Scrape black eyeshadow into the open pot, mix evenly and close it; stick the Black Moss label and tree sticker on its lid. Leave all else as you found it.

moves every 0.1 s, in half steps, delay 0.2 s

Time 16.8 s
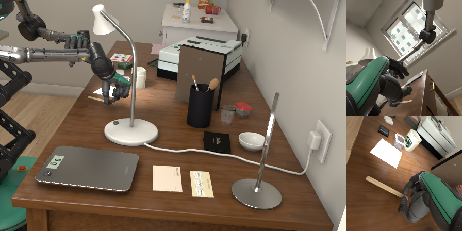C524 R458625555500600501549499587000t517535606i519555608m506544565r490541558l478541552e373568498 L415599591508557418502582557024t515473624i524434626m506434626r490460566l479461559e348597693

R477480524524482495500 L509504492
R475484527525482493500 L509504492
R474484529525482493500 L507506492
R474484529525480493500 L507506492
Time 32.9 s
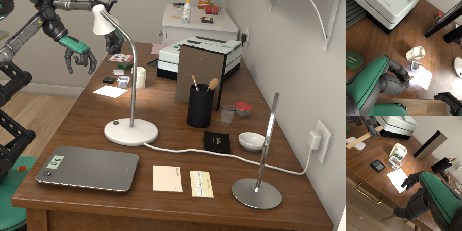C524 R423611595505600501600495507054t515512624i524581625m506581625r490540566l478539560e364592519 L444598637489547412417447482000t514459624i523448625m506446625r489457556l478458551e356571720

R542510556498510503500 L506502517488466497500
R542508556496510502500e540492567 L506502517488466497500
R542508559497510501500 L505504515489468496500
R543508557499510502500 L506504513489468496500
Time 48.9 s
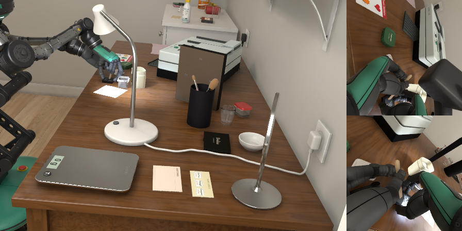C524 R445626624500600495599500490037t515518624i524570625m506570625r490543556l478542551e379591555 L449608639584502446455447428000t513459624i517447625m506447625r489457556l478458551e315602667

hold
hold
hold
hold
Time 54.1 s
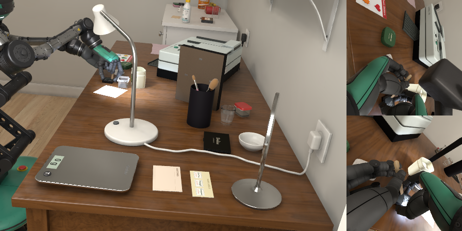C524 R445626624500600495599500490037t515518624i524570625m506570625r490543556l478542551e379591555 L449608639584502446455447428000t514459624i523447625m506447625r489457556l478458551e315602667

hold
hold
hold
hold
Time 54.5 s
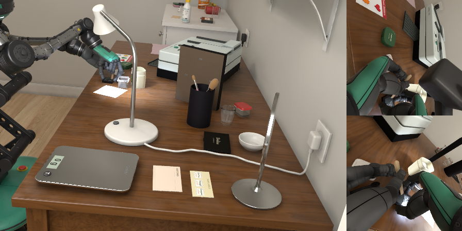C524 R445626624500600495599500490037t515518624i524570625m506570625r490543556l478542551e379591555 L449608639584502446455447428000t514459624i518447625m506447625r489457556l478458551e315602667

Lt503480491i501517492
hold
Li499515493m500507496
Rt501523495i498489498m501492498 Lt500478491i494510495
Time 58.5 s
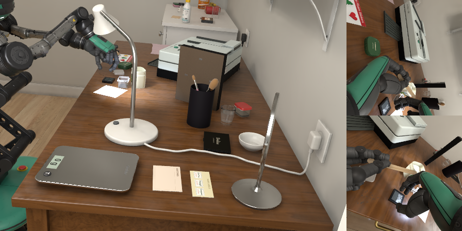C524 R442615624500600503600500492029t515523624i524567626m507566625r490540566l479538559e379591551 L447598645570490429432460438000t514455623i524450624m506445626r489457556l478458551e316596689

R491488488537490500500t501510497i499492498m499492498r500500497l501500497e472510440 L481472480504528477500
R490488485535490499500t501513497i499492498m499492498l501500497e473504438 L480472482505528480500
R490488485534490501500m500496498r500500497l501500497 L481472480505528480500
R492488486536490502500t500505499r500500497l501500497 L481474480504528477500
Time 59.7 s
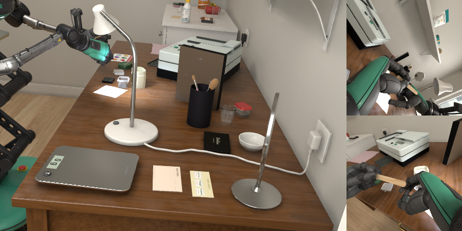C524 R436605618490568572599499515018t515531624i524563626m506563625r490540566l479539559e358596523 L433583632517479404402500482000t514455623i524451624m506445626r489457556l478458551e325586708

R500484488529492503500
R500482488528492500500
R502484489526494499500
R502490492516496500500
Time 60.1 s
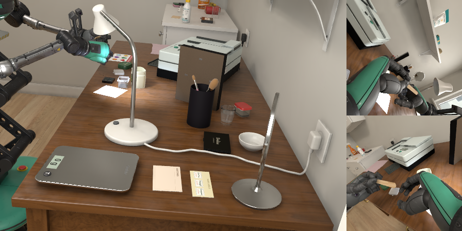C524 R436600616485552584598496520018t515531624i524563626m506563625r490540566l479539559e355595518 L433583632518479404402500482000t514455623i524451624m506445626r489457556l478458551e325586708

R501496498506498501500
hold
hold
hold
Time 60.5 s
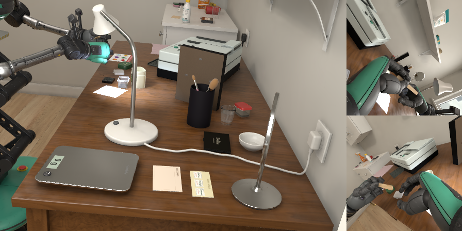C524 R436598615483543589597494522018t515531624i524563626m506563625r490540566l479539559e354594516 L433583632518479404402500482000t514455623i524451624m506445626r489457556l478458551e325586708

hold
hold
hold
R500502500491502499500t500501500i500499500m500499500 L500504528512500491500
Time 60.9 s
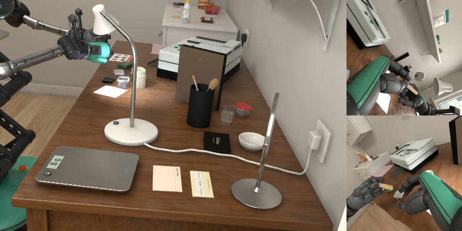C524 R436598615483543589597494522018t515531624i524563626m506563625r490540566l479539559e354594516 L433583632518479404402500482000t514455623i524451624m506445626r489457556l478458551e325586708

R502506501485504498500 L501508554525498480500
R503506502482504499500m500499500 L501512554527498477500
R502506501482504499500 L501516542527498477500
R503504499480504498500 L501520522527498477500
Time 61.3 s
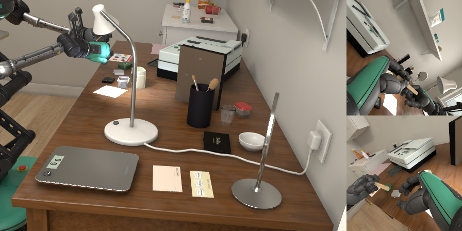C524 R436600615485549586598495520016t515531624i524562626m506562625r490540566l479539559e355594516 L434584639517489402402511482000t514455623i524451624m506445626r489457556l478458551e324584710

R503506499480502498500 L503524499527498477500
R503506502482502499500 L503526483527498477500
R503506502482504499500 L502528476529496478500
R502504501480504498500 L502528473529496478500
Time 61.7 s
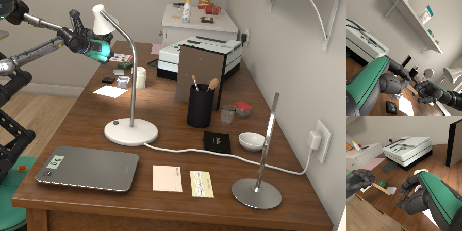C524 R437601615487561578598497519016t515531624i524562626m506562625r490540566l479539559e357594517 L434590642518506402407532485000t514455623i524451624m506445626r489457556l478458551e324584710

R501504503480504498500 L500526472529498478500
R503506502481504501500 L499518474526498478500e500518479
R503508502481504501500 L500510477525498480500
R502506501480502498500 L499502478525498480500t500491496
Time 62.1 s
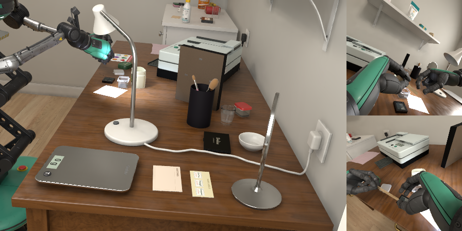C524 R437603615490572569599499516016t515531624i524562626m506562625r490540566l479539559e360594519 L435596637523523406414551491000t514455623i524451624m506445626r489457556l478458551e324588706

R501504503483502497500 L499498481523498481500
R502502501489502498500 L497496489514498487500
L498498496
L500500500
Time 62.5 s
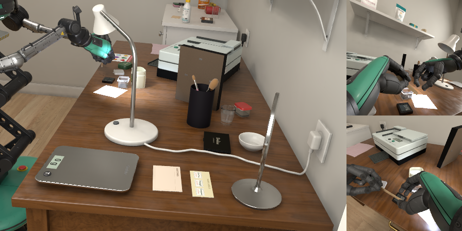C524 R438605615492580559599500514016t515531624i524562626m506562625r490540566l479539559e364593521 L435597632530535411423564500000t514455623i524451624m506445626r489457556l478458551e325590704

hold
hold
hold
hold
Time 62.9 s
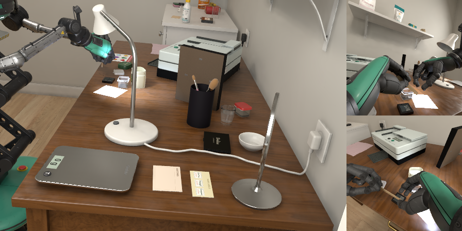C524 R438605615492581559599500514016t515531624i524562626m506562625r490540566l479539559e364593522 L435597632530536412424564500000t513455623i524451624m506445626r489457556l478458551e324590704

hold
hold
hold
hold
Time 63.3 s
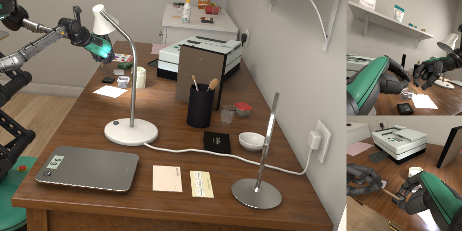C524 R438605615492581559599500514016t515531624i524562626m506562625r490540566l479539559e364593522 L435597632530536412423564500000t513455623i524451624m506445626r489457556l478458551e324590704

R499506506t500502500i500498500m500498500
R497512512t500504499i499497499
R499514513t500501500i500499500
R502514513
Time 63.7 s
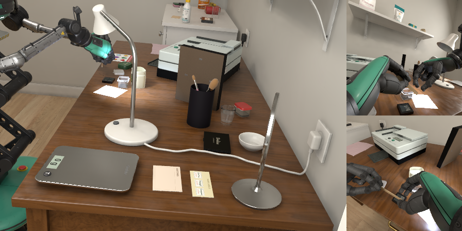C524 R438606616492581559599500514014t515532624i524561626m506561625r490540566l479539559e364593522 L435597632530536412423564500000t513455623i524451624m506445626r489457556l478458551e324590704

R499514513
R497512512
R500508507
R501502503
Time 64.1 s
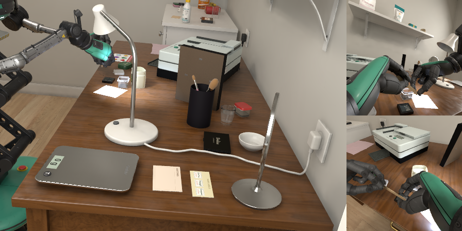C524 R438609618492581559599500514013t515533624i524561626m506560625r490540566l479539559e364595524 L435597632530536412423564500000t513455623i524451624m506445626r489457556l478458551e324590704

hold
Lm500507497
hold
hold
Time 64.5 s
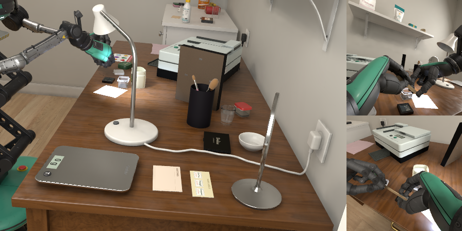C524 R438610619492581559599500514013t515533624i524561626m506560625r490540566l479539559e364595525 L435597632530536412423564500000t513455623i524451624m506445626r489457556l478458551e324590704

hold
hold
hold
hold
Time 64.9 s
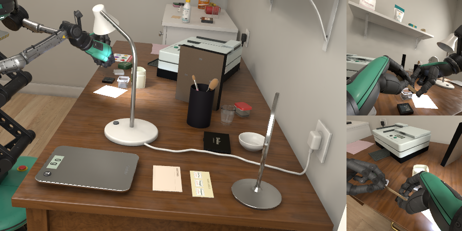C524 R438610619492581559599500514013t515533624i524561626m506560625r490540566l479539559e364595525 L435597632530536412423564500000t514455623i524451624m507445626r489457556l478458551e324590704

hold
hold
hold
hold
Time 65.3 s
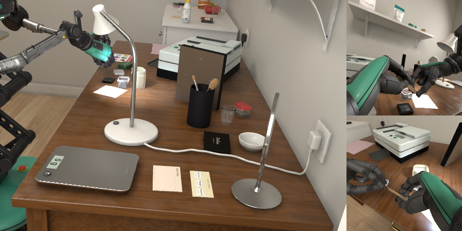C524 R438610619492581559599500514013t515533624i524561626m506560625r490540566l479539559e364595525 L435597632530536412423564500000t514455623i524451624m507445626r489457556l478458551e324590704

Rt500505500i500494500m500496500e506496494
R501498498
Rt500505500i500494500m500495500
Rt500505500i500494500m500495500
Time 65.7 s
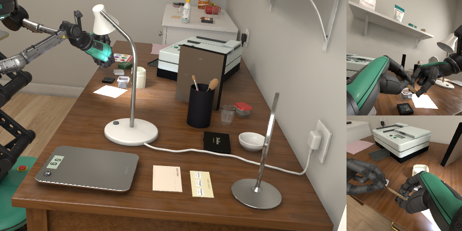C524 R438609619492581558599500514008t515535624i524558626m506558625r490540566l479539559e364595525 L435597632530536412423564500000t514455623i524451624m507445626r489457556l478458551e324590704

Rt500504500m500495500
Rt500502500i499497499m500498500
Rt500506498i498496498m500499499
Rt501511496i498494498m500498498r500500497l500501498
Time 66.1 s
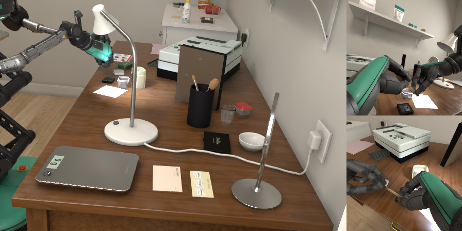C524 R438609619492581559599500514000t515538625i525553626m506553626r490540566l479539559e365594524 L435597632530536412423564500000t514455623i524451624m507445626r489457556l478458551e324590704

Rt501514494i498493497m500496497l501500497
Rt501512495i498492497m500495497r500500497l501500497
Rt501513496i498491497m499494498r500500497l501501498
Rr500500497l500500498
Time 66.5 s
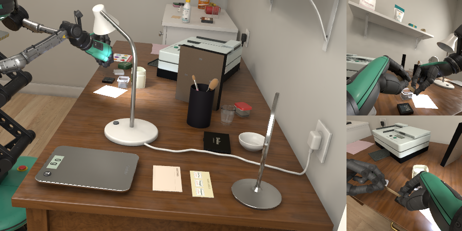C524 R438609619492581559599500514000t515540624i524553626m506553625r490540563l479539557e365594524 L435597632530536412423564500000t514456623i524451624m507446626r489457556l478458551e324590704

Rr500500497l500500498
Lt500491497m499507496
Rt501514495m500495497r500501497l500501498
hold
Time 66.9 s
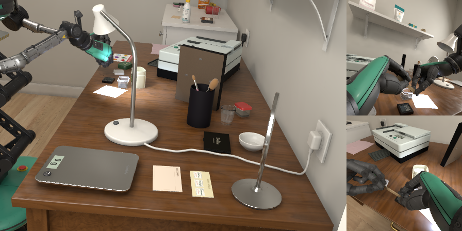C524 R438609619492581559599500514000t515540625i524552626m506552625r490540560l479539555e365594524 L435597632530536412423564500000t514456623i524451624m507446626r489457556l478458551e324590704

hold
Rr500501498l500501498
hold
hold
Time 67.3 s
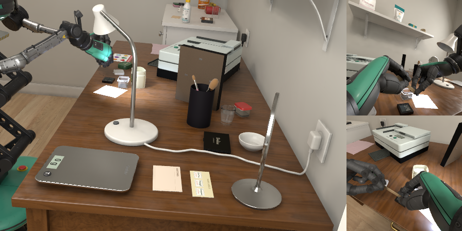C524 R438609619492581559599500514000t515540625i524552626m506552625r490541558l479540553e365594524 L435597632530536412423564500000t514456623i524451624m506446625r489457556l478458551e324590704

Rr499501499l500501500
hold
hold
hold
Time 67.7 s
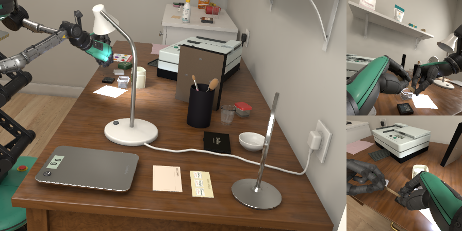C524 R438609619492581559599500514000t515540625i524552626m506552625r490542556l478542551e365594524 L435597632530536412423564500000t514456623i524451624m506446625r489457556l478458551e324590704

hold
hold
hold
hold
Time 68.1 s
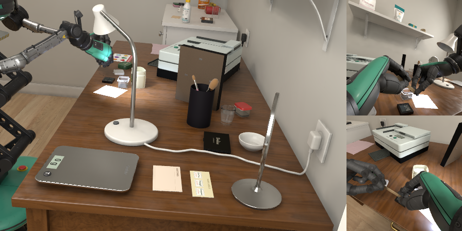C524 R438609619492581559599500514000t515540625i524552626m506552625r490542556l478542551e365594524 L435597632530536412423564500000t514456623i524451624m506446625r489457556l478458551e324590704

hold
Lt500492497i499503499m499505497
Lt500497499i499501500m500502499
Lt500501500i500499500m500499500
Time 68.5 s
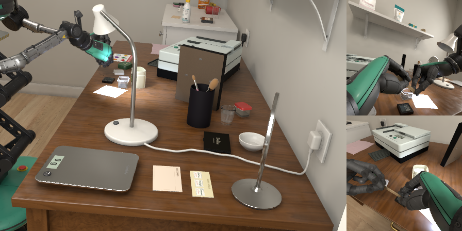C524 R438609619492581559599500514000t515540625i524552626m506552625r490542556l478542551e365594524 L435597632530536412423564500000t514456623i524451624m506446625r489457556l478458551e324590704

hold
Lt500502500i500498500m500498500
Lt500502500i500497500m500498500
Lt500506500i500494500m500495500r500501501l500500501
